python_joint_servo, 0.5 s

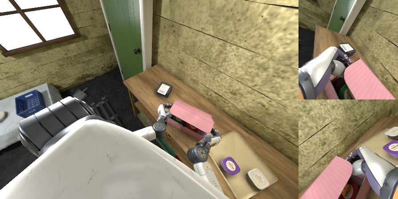R joints -2 22 -44 105 -57 -64 160, 506 -139 143, 86 35 -38, 37 -93 0, 0, tips 15 39 124, 21 55 125, 4 53 123, -13 64 121, -28 53 109. L joints -9 12 -34 105 -64 -56 154, 505 132 143, 87 -33 -37, -36 -93 0, 0, tips 16 -36 123, 22 -51 126, 4 -50 123, -13 -61 120, -28 -49 109. Torso joints 902. Base. Head 36 54. Camera 108 42 754, 47 34 -81, 58 -81 0
right.servo_j([-0.037, 0.383, -0.774, 1.839, -1.002, -1.125, 2.789])
right.gripper.move(0.000)
right.move_thumb(0.015, 0.039, 0.124)
right.move_index(0.021, 0.055, 0.125)
right.move_middle(0.004, 0.053, 0.123)
right.move_ring(-0.013, 0.064, 0.121)
right.move_little(-0.028, 0.053, 0.109)
left.servo_j([-0.160, 0.212, -0.592, 1.829, -1.114, -0.974, 2.684])
left.gripper.move(0.000)
left.move_thumb(0.016, -0.036, 0.123)
left.move_index(0.022, -0.051, 0.126)
left.move_middle(0.004, -0.050, 0.123)
left.move_ring(-0.013, -0.061, 0.120)
left.move_little(-0.028, -0.049, 0.109)
torso.move(0.902)
base.move(0.000, 0.000, 0.000)
head.move(0.620, 0.951)

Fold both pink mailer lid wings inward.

right.servo_j([-0.042, 0.381, -0.776, 1.824, -1.021, -1.115, 2.812])
right.move_thumb(0.016, 0.050, 0.120)
right.move_index(0.020, 0.043, 0.120)
right.move_middle(0.004, 0.053, 0.124)
right.move_ring(-0.012, 0.065, 0.121)
left.servo_j([-0.162, 0.217, -0.596, 1.813, -1.122, -0.959, 2.698])
left.move_thumb(0.015, -0.045, 0.120)
left.move_index(0.020, -0.038, 0.121)
left.move_middle(0.004, -0.049, 0.123)
left.move_ring(-0.013, -0.062, 0.121)
left.move_little(-0.028, -0.049, 0.110)
